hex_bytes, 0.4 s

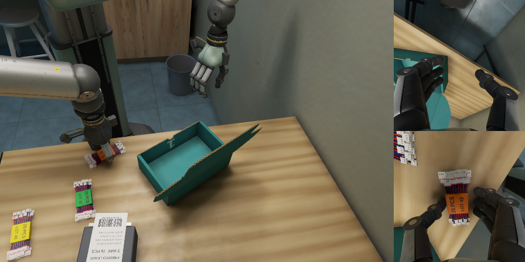R -231 695 463, 0 100 0, -58 0 81, 51, tips 0 -34 145, 23 34 146, 0 34 146, -23 34 147. L 89 562 645, -2 98 -19, 77 14 62, 60, tips 0 40 145, 23 -38 146, 0 -38 147, -23 -38 146. Base. Camera 1515, 7 77 63, 100 -9 0

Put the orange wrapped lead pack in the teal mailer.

800800800800800800A528008168018007F18018007F08018007EC802800800800800800800862800800800800800800800800800800800800800800800
